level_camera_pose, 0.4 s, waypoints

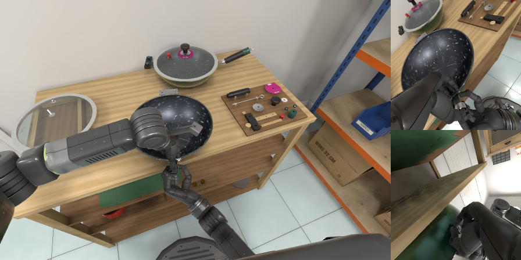R -72 579 309, -13 -48 87, -99 9 -10, 0, tips 18 35 106, 19 54 108, 6 44 68, -10 41 60, -22 41 54. L -63 547 296, 12 93 -34, 0 -34 -94, 51, tips 15 -16 124, 21 -79 126, 4 -84 125, -12 -75 122, -28 -90 109. Base. Head -10 52. Camera 630, 0 79 61, 100 0 0
R482645327487452587401509490000t500500500i500500500m500500500r500500500l500500500 L484637324512593466500466406051t500500500i500500500m500500500r500500500l500500500 B500500500 E500500

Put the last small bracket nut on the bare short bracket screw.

R482644328t500502499i500498499 L484637324512593466500466406036t500490499i500505499m501503500r500501500
